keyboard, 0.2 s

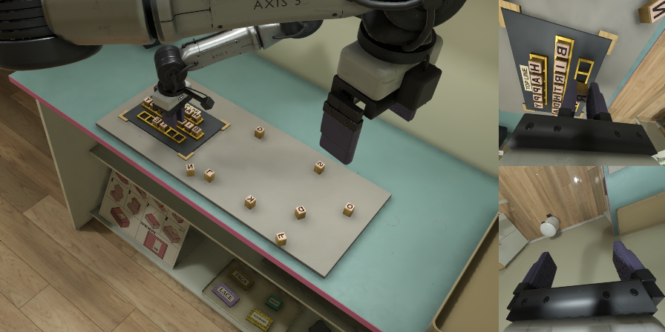R 152 394 430, 0 100 0, 74 0 67, 94. L -140 995 1072, 0 100 0, -57 0 -82, 19. Base. Camera 1082, 4 74 68, 100 -6 0

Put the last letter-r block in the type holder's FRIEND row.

L> a3 f11 w1 e2 x19
